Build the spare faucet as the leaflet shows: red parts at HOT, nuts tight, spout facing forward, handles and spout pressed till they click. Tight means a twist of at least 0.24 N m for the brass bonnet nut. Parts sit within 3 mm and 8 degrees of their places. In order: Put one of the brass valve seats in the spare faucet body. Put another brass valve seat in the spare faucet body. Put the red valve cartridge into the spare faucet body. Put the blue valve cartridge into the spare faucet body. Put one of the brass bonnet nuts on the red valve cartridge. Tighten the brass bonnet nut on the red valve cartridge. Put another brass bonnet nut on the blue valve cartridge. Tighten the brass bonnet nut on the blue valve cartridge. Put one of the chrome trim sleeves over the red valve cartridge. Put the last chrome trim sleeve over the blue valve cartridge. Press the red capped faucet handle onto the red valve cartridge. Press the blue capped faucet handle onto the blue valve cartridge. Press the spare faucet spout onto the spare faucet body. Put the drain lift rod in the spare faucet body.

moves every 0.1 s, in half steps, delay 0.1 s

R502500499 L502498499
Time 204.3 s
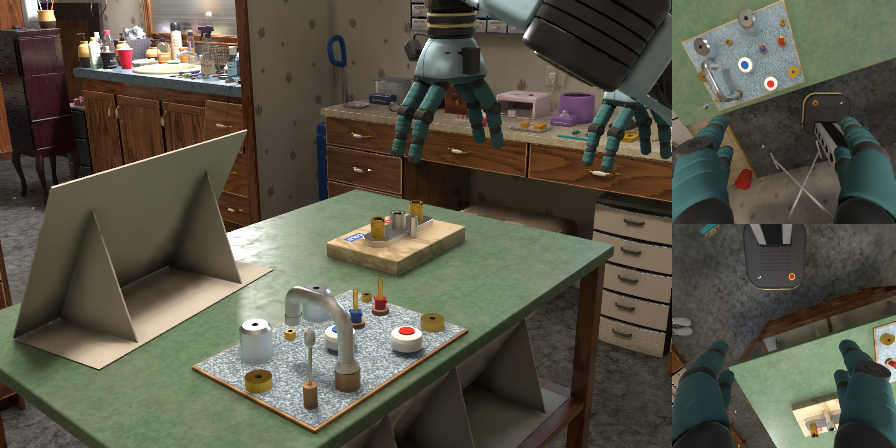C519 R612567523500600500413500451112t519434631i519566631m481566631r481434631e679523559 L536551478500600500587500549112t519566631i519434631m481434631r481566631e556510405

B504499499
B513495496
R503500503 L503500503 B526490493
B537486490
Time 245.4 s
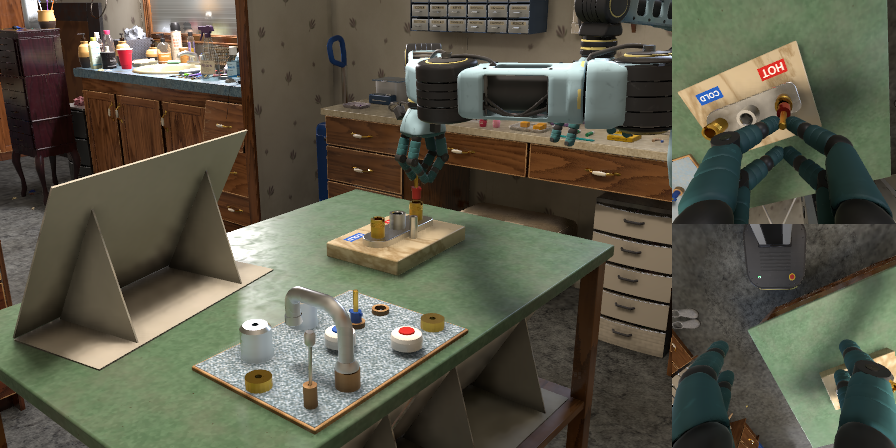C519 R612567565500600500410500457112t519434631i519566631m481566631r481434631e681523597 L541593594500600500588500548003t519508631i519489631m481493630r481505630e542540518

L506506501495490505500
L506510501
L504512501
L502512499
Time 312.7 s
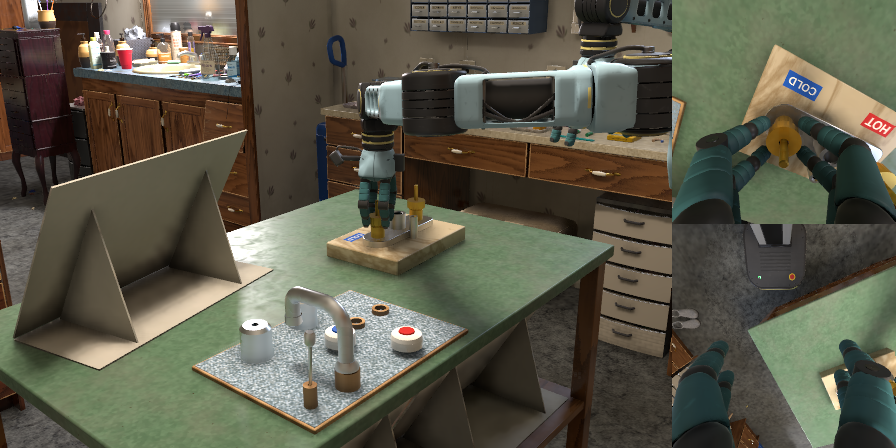C519 R612567565500600500410500457112t519434631i519566631m481566631r481434631e681524597 L518607574500600500513500599028t519522631i519478631m481478631r481522631e535541499

L502498499500356500500
L502498499500356500500
L502498499500356500500e501494502
L502498499500354500500
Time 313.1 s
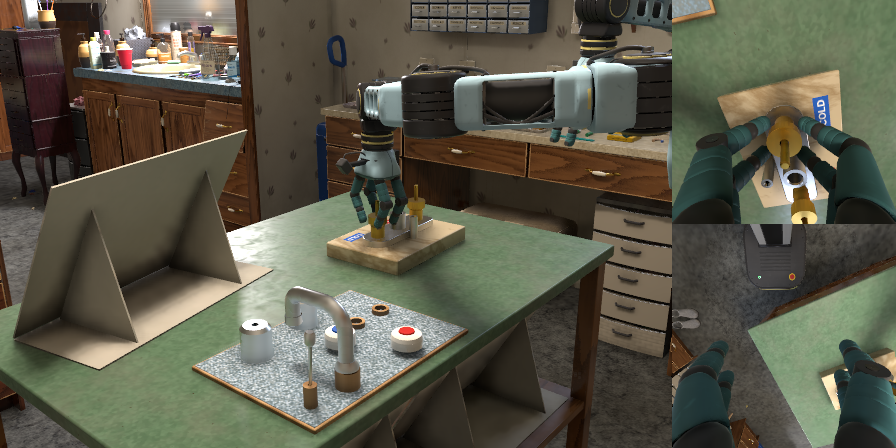C519 R612567565500600500410500457112t519434631i519566631m481566631r481434631e681524597 L517607573500600500431500572028t519522631i519478631m481478631r481522631e535542499

L502498499500354502500
L504498499500356502500
L504498499500356500500
L502498499502356500500
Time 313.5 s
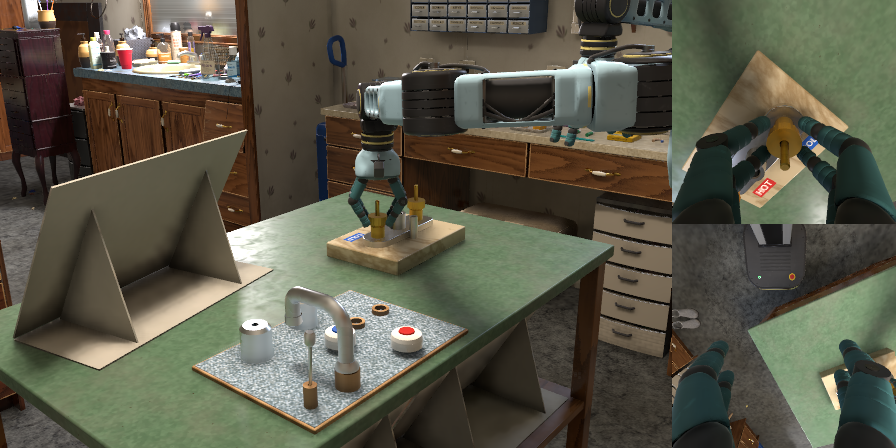C519 R612567565500600500410500457112t519434631i519566631m481566631r481434631e681523597 L517607573500600500400500492028t519522631i519478631m481478631r481522631e535541499

L502498499502354500500
L502498499502362500500t500495500i500504500m500506500r500495500
L502498499500394500500t500490500m500510500
L502498499500432500500t500496500i500504500m500505500
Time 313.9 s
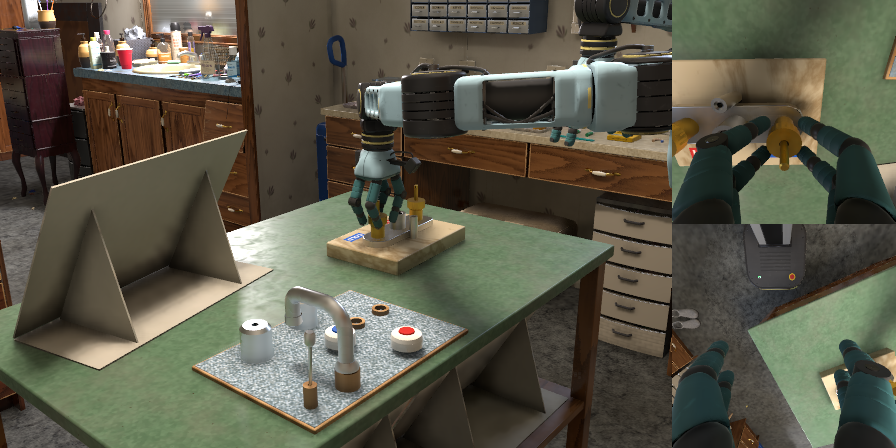C519 R612567565500600500410500457112t519434631i519566631m481566631r481434631e681523597 L517607573500600500443500418026t519521631i519479631m481479631r481521631e535542499

L504498499500466500500t500496500i500504500m500505500r500495500
Lt500501500i500504500m500500499r500495500
Li500504500r500501500
L502498499t500498499i500502499m500505498r500497499
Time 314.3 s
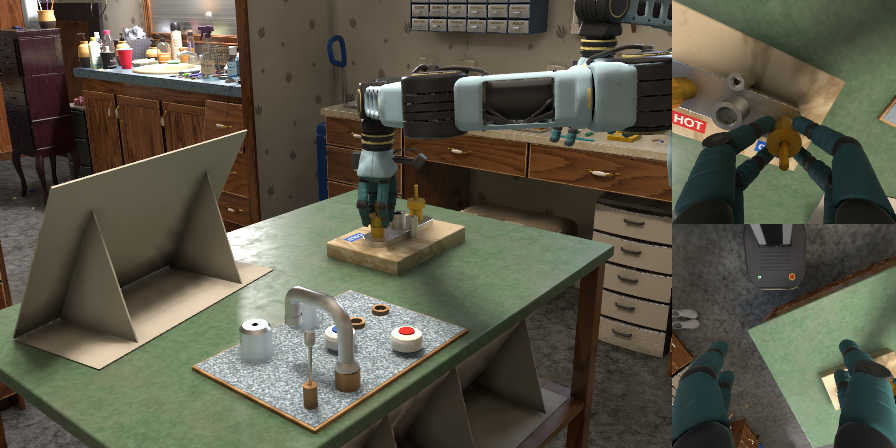C519 R612567565500600500410500457112t519434631i519566631m481566631r481434631e681523597 L518607573500600500471500404016t519516631i519484631m481483632r481516631e535542499

Lt500493498i500508497m500512497r500491497
L502498499500508500500t500490496i500513494m500516494r500485494
L502498499500550500500t500493498i500510497m500513496r500488496
L502496499500596500500i500508497e500492506
L502496499500630500500
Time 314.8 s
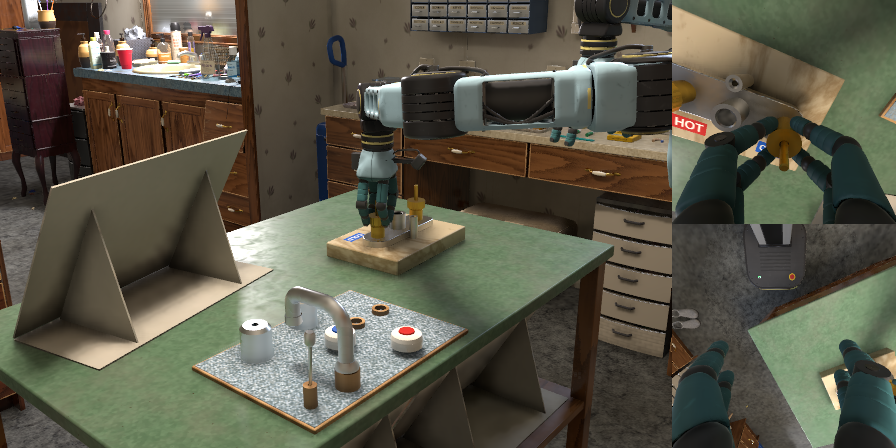C519 R612567565500600500410500457112t519434631i519566631m481566631r481434631e681523597 L517607574500600500462500407011t519514630i519486630m481485631r481515631e535542499

L503498497500642500500t499493497i500510496m500513495r500488495
L503498497500644500500t499492497i500512495m500515494r500486494
L502498499500644500500t499491496i500513494m500516493r500485493
L502496499500644500500
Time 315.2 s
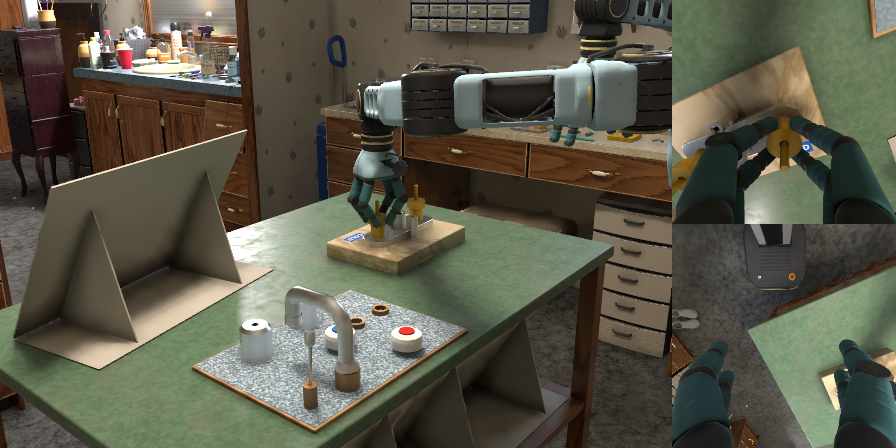C519 R612568565500600500410500457112t519434631i519566631m481566631r481434631e681523597 L517607573500600500407500464010t519513630i519487630m481485631r481515631e535541499

L504496499500646502500r500485494
L504496499500646502500
L504496499500646502500
L502496499498644500500
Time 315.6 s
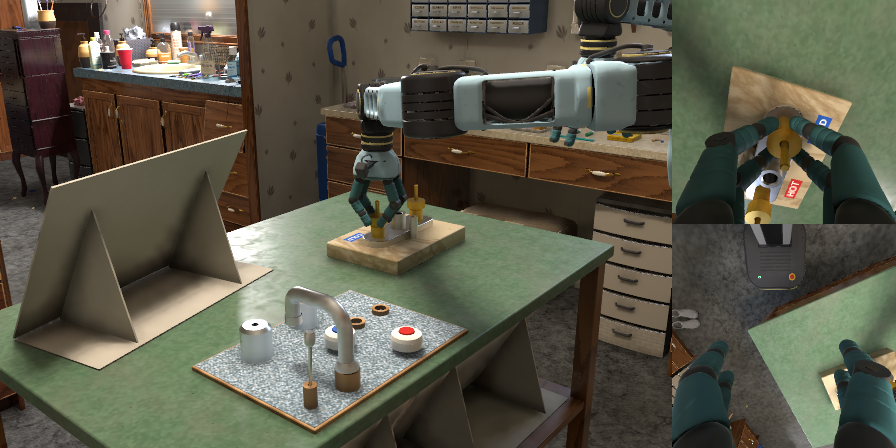C519 R612567565500600500410500457112t519434631i519566631m481566631r481434631e681523597 L517607573500600500413500550010t519513630i519487630m481485631r481514630e535542499

L502496499500644500500e500496506
L502496499500646500500
L504496499500646500500
L504496499500646500500
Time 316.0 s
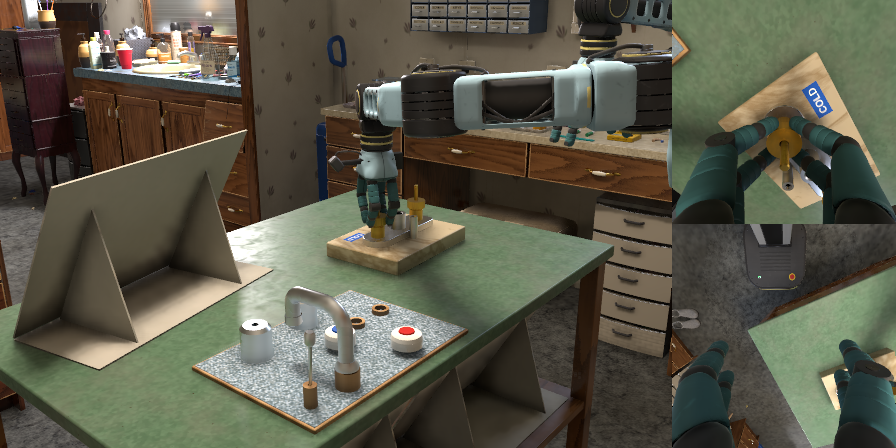C519 R612568565500600500410500457112t519434631i519566631m481566631r481434631e681523597 L517608573500600500484500599010t519513630i519487630m481486631r481514630e535542499

L504496499500644500500
L505496497500644500500
L505496497500644500500
L505496497500646500500
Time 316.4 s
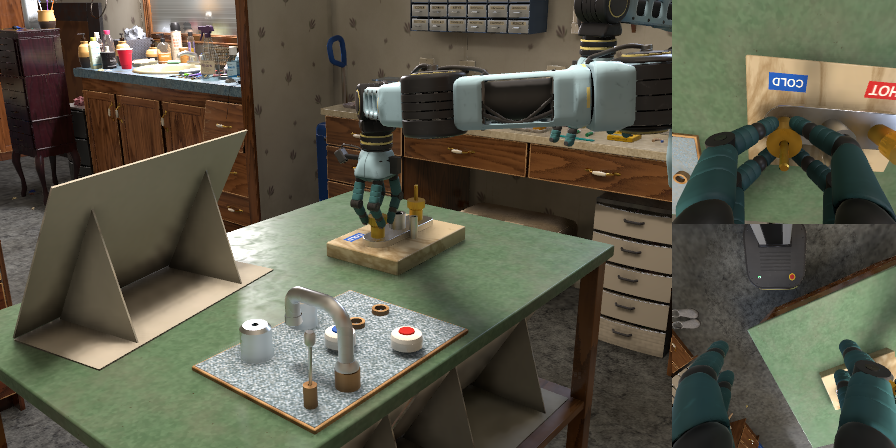C519 R612568565500600500410500457112t519434631i519566631m481566631r481434631e681523597 L517608574500600500567500575010t519513630i519487630m481485631r481514630e535542499

L505496497500646500500e500496506
L502496499500646500500
L502496499500644500500
L502496499500644500500
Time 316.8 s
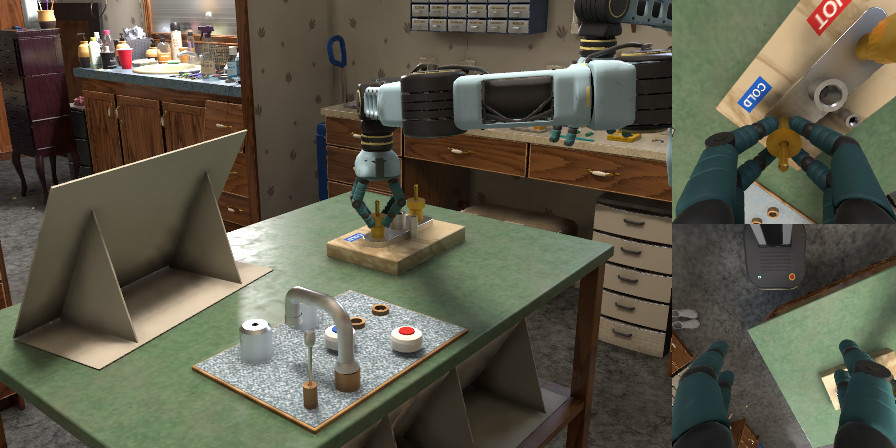C519 R612567565500600500410500457112t519434631i519566631m481566631r481434631e681523597 L517608574500600500600500495010t519513630i519487630m481485631r481514630e535541500

L503496497500638500500t499493497i500512495r500486494
L503496497500608500500t499496499i500507497m500510496r500491496
L502496499500570500500t499504500i500498500m500500499r500500499
L502496499500534500500t499508501i500492501m500494500r500507500
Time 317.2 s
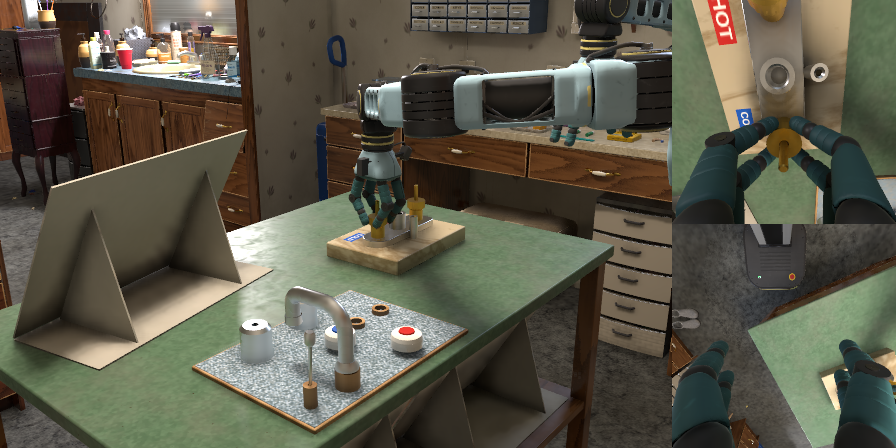C519 R612568565500600500410500457112t519434631i519566631m481566631r481434631e681523597 L517608574499600500565500424010t519513630i519487630m481485631r481514630e535542499

Lt499508501i500491501m500493500r500507500
Lt500507501i500492501m500493501r500507501
Lt500503501i500496501m500496501r500503501
Li500499500m500499500
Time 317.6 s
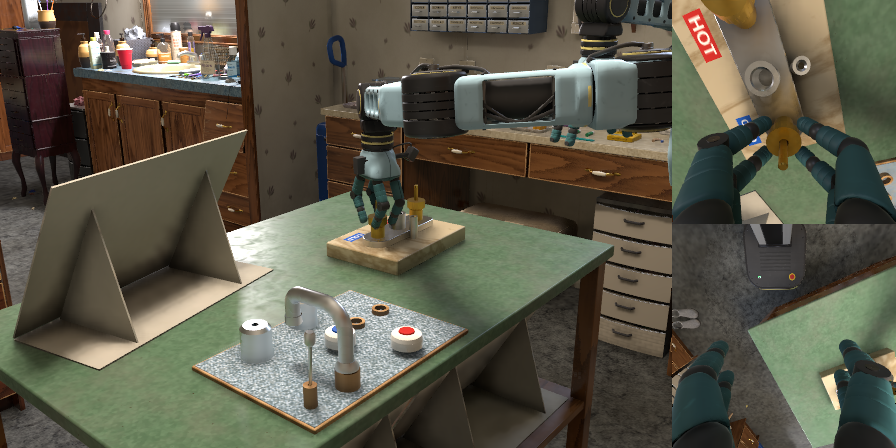C519 R612567565500600500410500457112t519434631i519566631m481566631r481434631e681523597 L517607573500600500552500415027t518522631i519479631m481479631r481521631e535542499

L504498499500492500500t500499500
L504498499500454500500i500501500
L505498497500410500500
L502498499500378500500e501494504
